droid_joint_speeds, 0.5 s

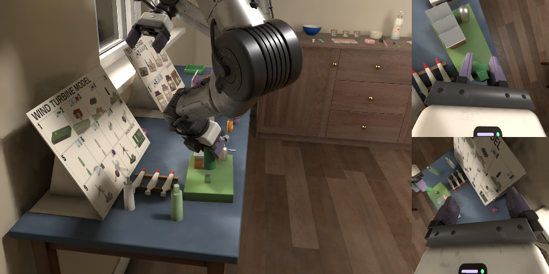R joints -19 2 4 132 53 -99 113, 281 -134 333, 13 75 -65, 99 -17 0, 94. L joints -47 22 -32 112 35 -53 91, -26 63 140, -17 -62 -77, -96 26 0, 30. Torso joints 734. Base. Camera -332 881 581, 33 -84 -43, -92 -38 3

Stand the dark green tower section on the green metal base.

[0.00, 0.00, 0.00, 0.00, 0.00, 0.00, 0.00, 0.00, 0.03, -0.08, 0.02, -0.12, 0.02, 0.11, 0.00, 0.78, 0.000, 0.000, 0.000, 0.000]
